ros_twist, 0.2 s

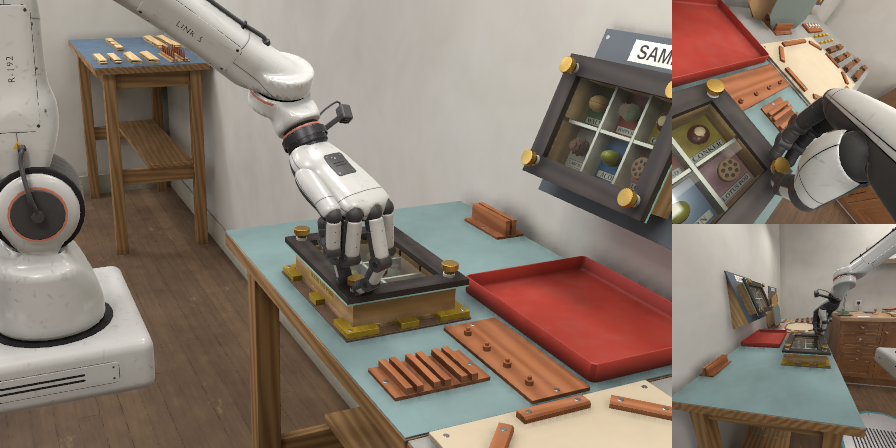R 470 -141 89, 1 0 -100, 35 -94 0, 14, tips 17 50 175, 34 84 178, 9 87 178, -14 57 90, -30 56 80. Base. Camera 13 -1145 555, 37 87 -33, 92 -39 1

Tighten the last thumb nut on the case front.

twist: {linear: {x: 0.007, y: 0.000, z: 0.003}, angular: {x: 0.02, y: 0.04, z: -1.86}}
gripper: {position: 0.000}
thumb: {thumb_x: 0.002, thumb_y: -0.014, thumb_z: 0.007}
index: {index_x: 0.000, index_y: 0.008, index_z: 0.003}
middle: {middle_x: 0.000, middle_y: 0.000, middle_z: 0.000}
ring: {ring_x: 0.000, ring_y: -0.001, ring_z: -0.012}
little: {little_x: 0.000, little_y: 0.000, little_z: -0.008}
cmd_vel: {linear: {x: 0.000, y: 0.000}, angular: {z: 0.00}}
